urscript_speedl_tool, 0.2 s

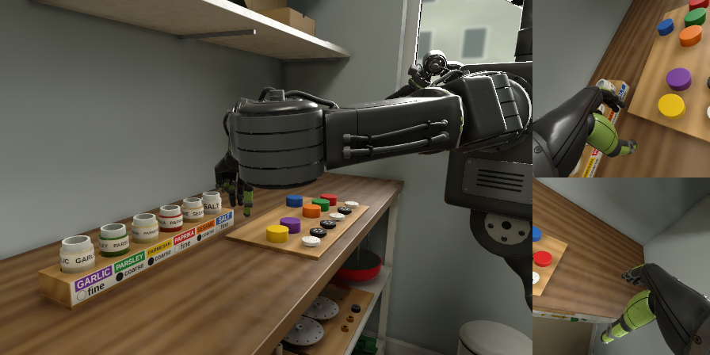R 426 78 1245, 1 100 0, -70 0 71, 96, tips 15 -12 123, 21 106 124, 4 106 125, -13 107 122, -28 104 102. L -50 230 792, -1 100 0, 34 0 -94, 62, tips 15 -8 124, 24 -85 125, 6 -85 126, -10 -40 66, -21 -39 59. Base. Camera 333, 0 21 98, 100 -2 0

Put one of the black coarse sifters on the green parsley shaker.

speedl(in_tool([0.000, 0.000, 0.000, 0.00, 0.00, 0.00]), a=5) # right
rq_move(0) # right
set_thumb([0.000, 0.000, 0.000]) # right
set_index([0.000, 0.000, 0.000]) # right
set_middle([0.000, 0.000, 0.000]) # right
set_ring([0.000, 0.000, 0.000]) # right
set_little([0.000, 0.000, 0.000]) # right
speedl(in_tool([0.224, 0.000, 0.055, 0.00, -0.02, 0.23]), a=5) # left
rq_move(91) # left
set_thumb([0.000, 0.000, 0.000]) # left
set_index([0.000, 0.000, 0.000]) # left
set_middle([0.000, 0.000, 0.000]) # left
set_ring([0.000, 0.000, 0.000]) # left
set_little([0.000, 0.000, 0.000]) # left
set_base([0.000, 0.000, 0.00])
